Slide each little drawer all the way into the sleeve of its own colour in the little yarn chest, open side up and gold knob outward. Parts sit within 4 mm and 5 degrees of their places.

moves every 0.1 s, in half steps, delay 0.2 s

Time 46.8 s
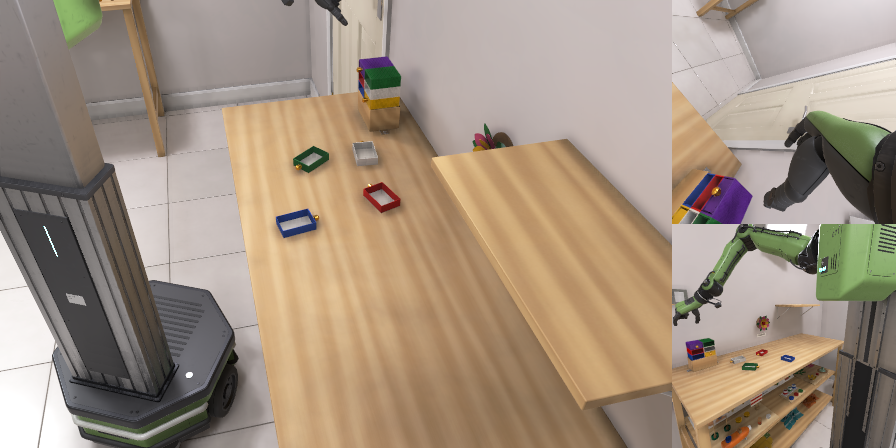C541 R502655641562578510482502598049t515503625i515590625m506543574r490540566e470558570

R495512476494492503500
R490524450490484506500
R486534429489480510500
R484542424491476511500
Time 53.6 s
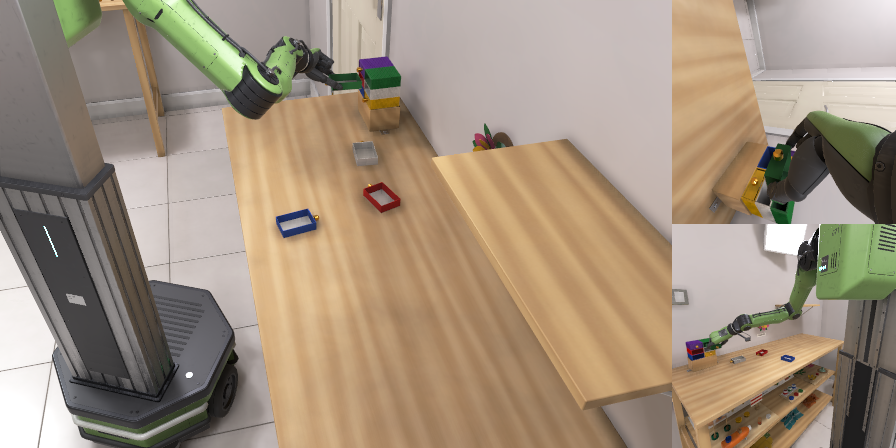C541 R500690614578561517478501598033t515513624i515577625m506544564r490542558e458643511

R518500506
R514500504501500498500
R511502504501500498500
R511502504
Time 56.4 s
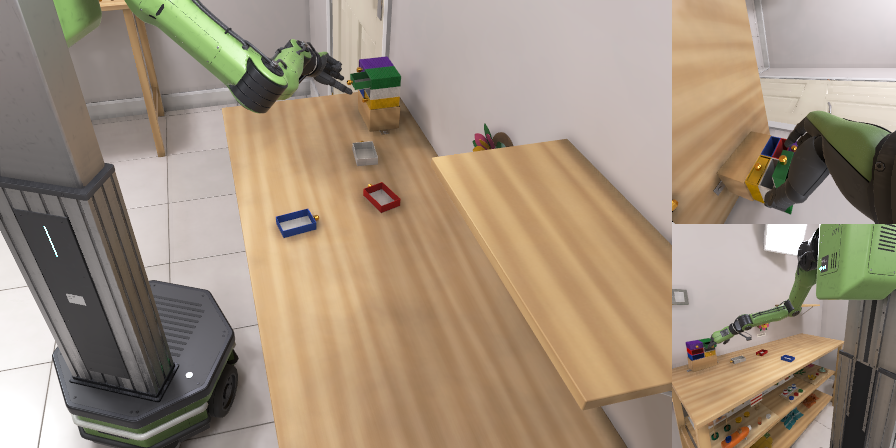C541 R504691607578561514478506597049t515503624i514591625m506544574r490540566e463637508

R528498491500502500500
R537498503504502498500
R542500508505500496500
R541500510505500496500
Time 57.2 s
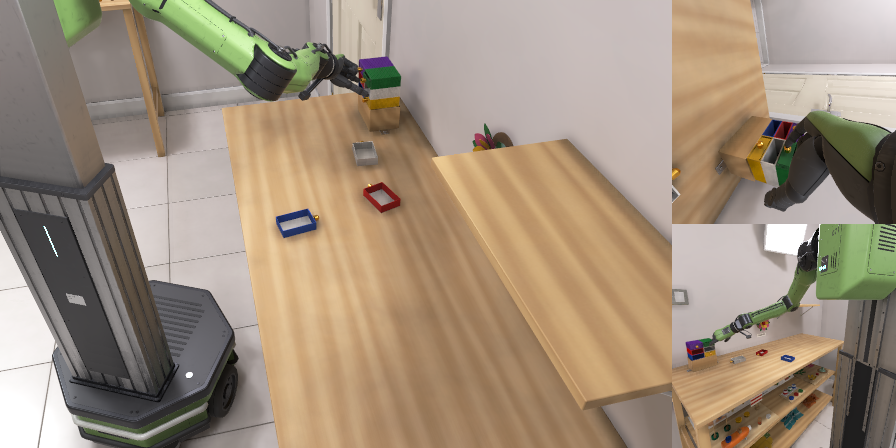C541 R516691606580559515478504598049t515503624i515591625m506544574r490540566e466633510

R485498498
R471500495496500502500
R467498493495500504500
R470498492
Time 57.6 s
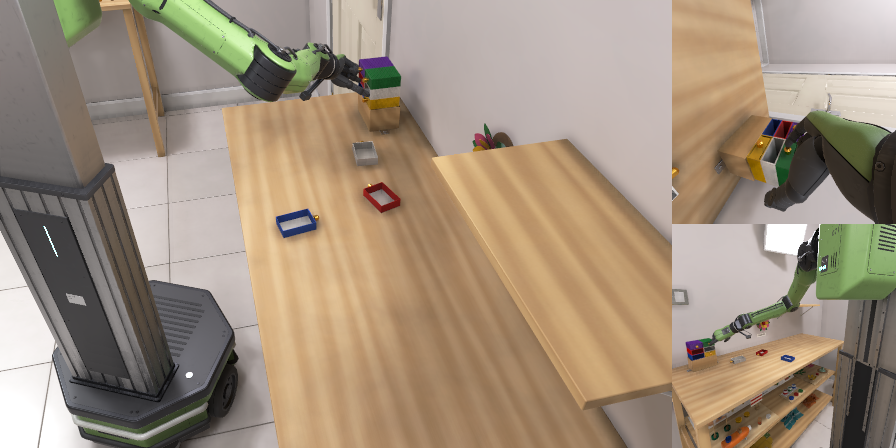C541 R514691606579559515478505598049t515503624i515591625m506544574r490540566e466633509

R481498496
R492500498
R498502499500500500500
hold
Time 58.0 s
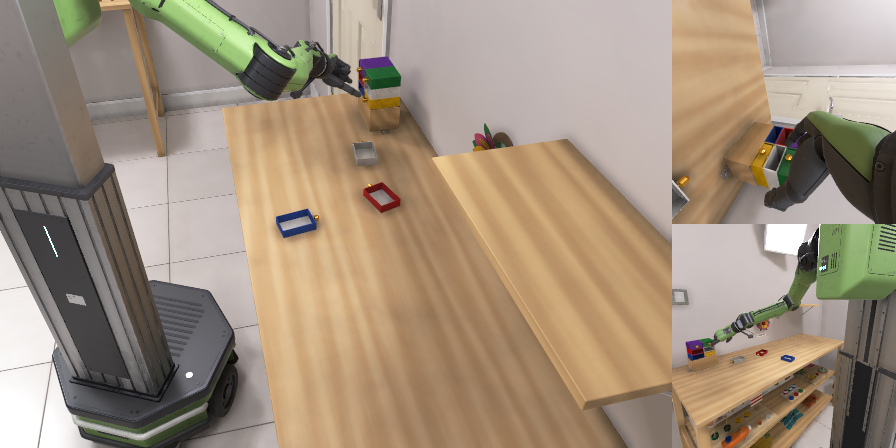C541 R510691604578561514478506597049t515503624i515591625m506544574r490540566e466632508

B500500499
B499500490
B497500474
R502498497500500500500 B494500456
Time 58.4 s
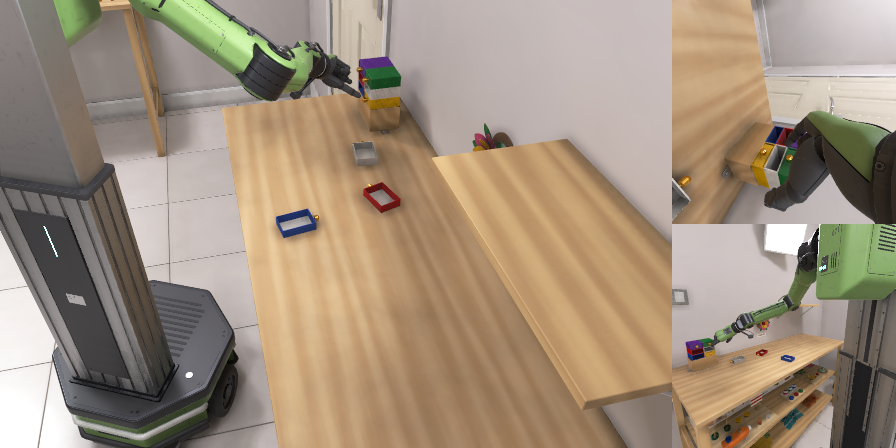C541 R510691603578561513479506598049t515503624i515591625m506544574r490540566e466632507

R501498494 B492500443
B492500435
B492500434
B492500440
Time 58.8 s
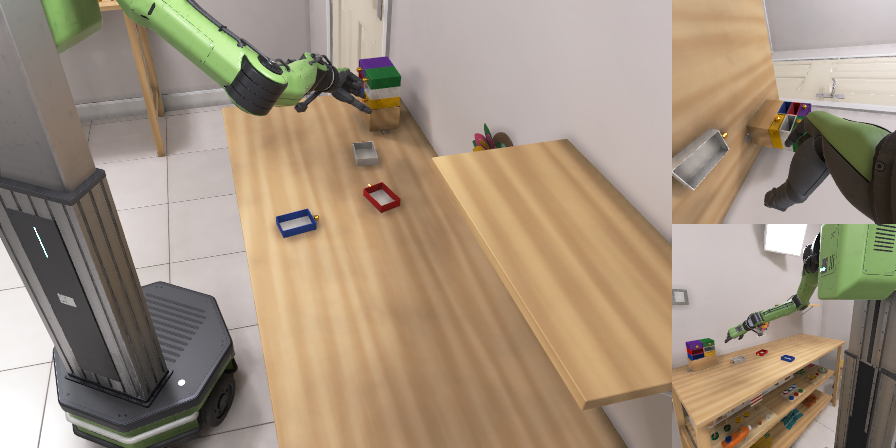C541 R519691574579561501494506600049t515503624i515591625m506544574r490540566e460631486

B494500452
B496500468
B498500487
R499500506
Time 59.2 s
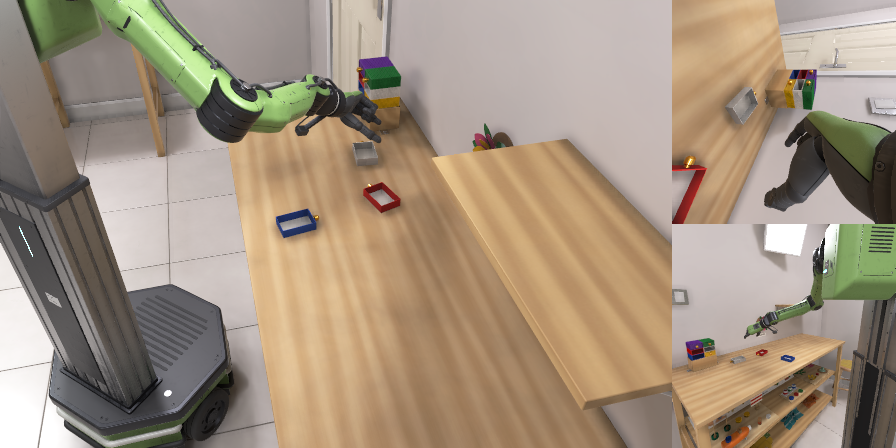C541 R523691547578561489509506599049t515503624i515591625m506544574r490540566e452631468

hold
R499500502
hold
hold
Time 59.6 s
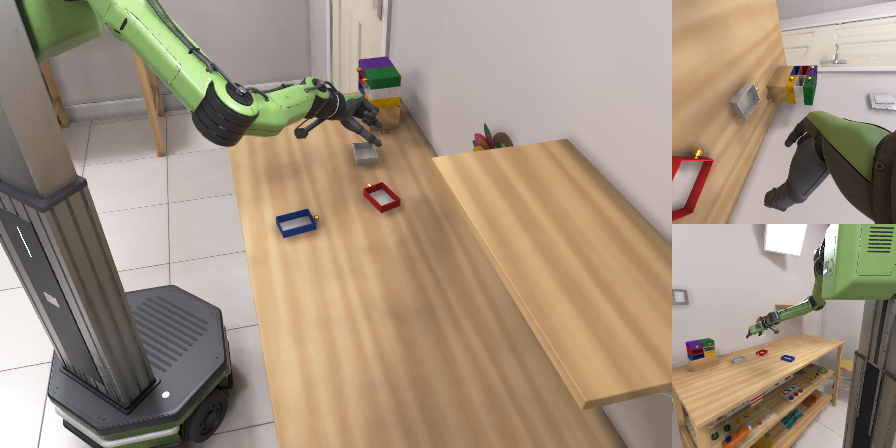C541 R523691547578561489509506599049t515503624i515591625m506544574r490540566e452632468

hold
hold
hold
R500490500e500490500
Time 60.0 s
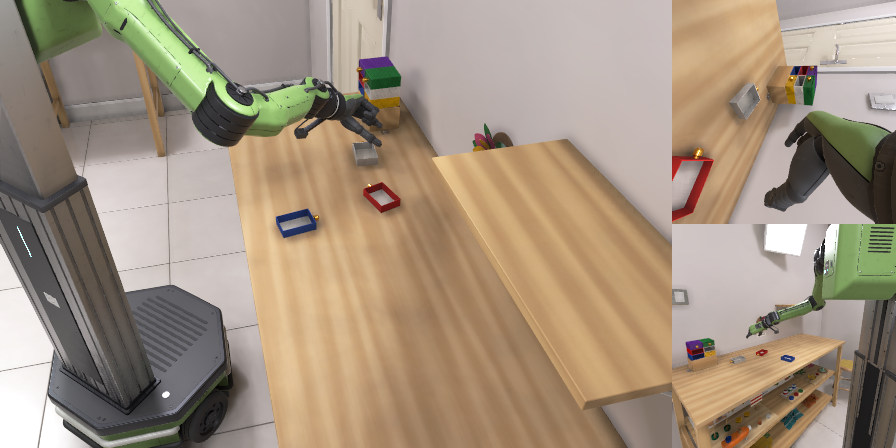C541 R523691547578561489509506599049t515503624i515591625m506544574r490540566e452632468

R500472500e500474500
R500458500e500458500
R497452501e501452498
R497456501e500456500
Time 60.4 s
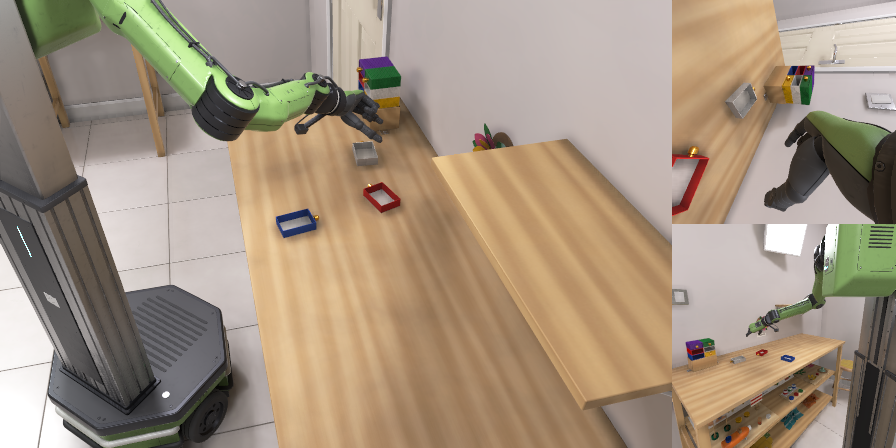C541 R523685547579561489509506599049t515503624i515591625m506544574r490540566e452626468

R500466500e497466501
R500482500e496484502
hold
hold
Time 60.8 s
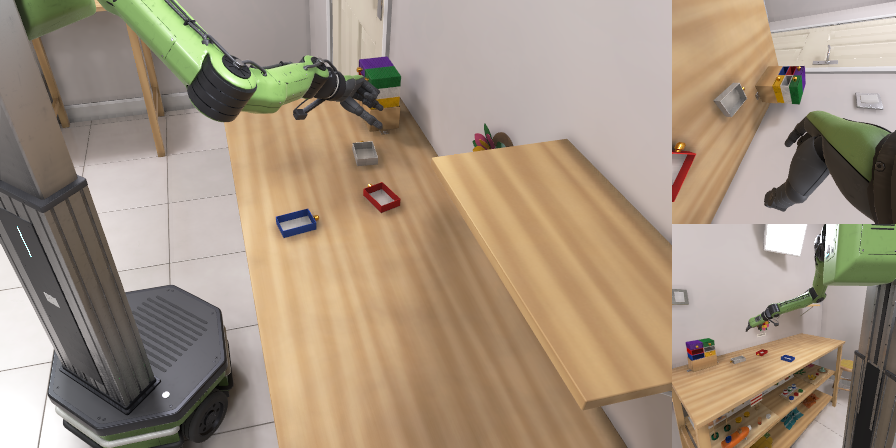C541 R523678547578561489509506599049t515503624i515591625m506544574r490540566e452619468

R498506492501514505500
R496512484505530512500
R491520476507546516500
R487524471508558518500
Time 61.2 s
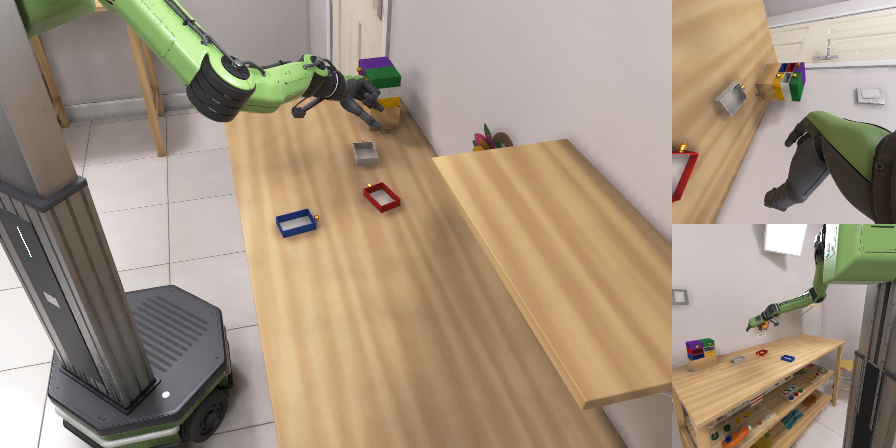C541 R523680545574564482519505598049t515503624i515591625m506544574r490540566e451621469

R486526469508564521500
R485528466508564518500
R486528464508564518500
R484526463507564516500
